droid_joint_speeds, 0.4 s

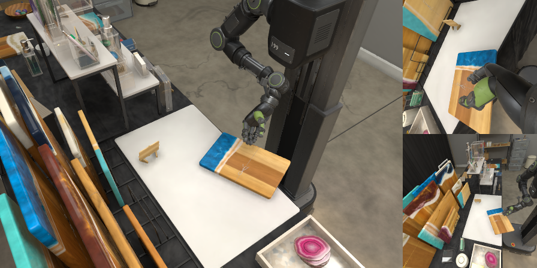R joints 13 41 86 131 -40 75 21, 268 77 97, 59 77 -25, 44 -56 -70, 46, tips 16 18 113, 24 79 114, 7 83 115, -11 83 111, -28 83 97. Torso joints 835. Camera 884 635 961, -40 -56 -72, -82 57 1

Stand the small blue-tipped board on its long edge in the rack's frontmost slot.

[-0.45, 0.00, 0.07, -0.10, -0.27, -0.11, 1.48, 0.45, 0.000, 0.000, 0.000, 0.000, 0.000, 0.000, 0.000, 0.000, 0.000, 0.000, 0.000, 0.000, 0.000, 0.000, 0.000, 0.001]
